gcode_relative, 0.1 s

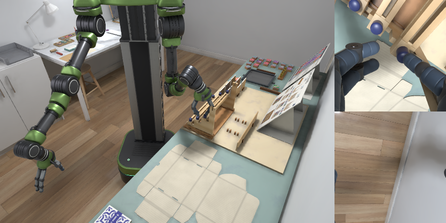R 690 -326 -8, 19 -3 -98, 96 -22 19, 126, tips 0 -75 146, 12 74 147, -12 74 147. L 340 404 171, 1 3 -100, -1 100 3, 28, tips 0 24 145, 12 -21 147, -12 -20 146. Base. Camera 1291 338 914, -78 -10 -61, -11 99 -3

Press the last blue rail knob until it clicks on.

T2 G91 G1 X-0.8 Y-0.6 Z4.0 A1.0 B-0.5 C-0.1 S12.6
